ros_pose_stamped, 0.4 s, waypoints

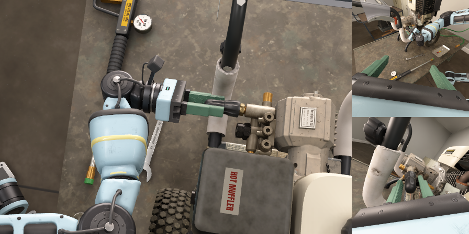R 675 -333 292, 71 -70 1, -51 -51 70, 40. L 500 159 479, 27 -82 -50, -96 -17 -24, 110. Camera 438 -536 1134, 17 26 -95, 81 -59 -2
right_pose: {position: {x: 0.6747, y: -0.3329, z: 0.2922}, orientation: {x: 0.704, y: -0.001, z: 0.507, w: 0.497}}
right_gripper: {position: 0.0405}
left_pose: {position: {x: 0.4997, y: 0.1587, z: 0.4794}, orientation: {x: 0.625, y: -0.600, z: 0.441, w: 0.234}}
left_gripper: {position: 0.1100}

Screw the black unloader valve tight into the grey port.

right_pose: {position: {x: 0.6750, y: -0.3332, z: 0.2920}, orientation: {x: 0.652, y: 0.266, z: 0.280, w: 0.653}}
right_gripper: {position: 0.0005}
left_pose: {position: {x: 0.4997, y: 0.1588, z: 0.4793}, orientation: {x: 0.625, y: -0.600, z: 0.441, w: 0.234}}
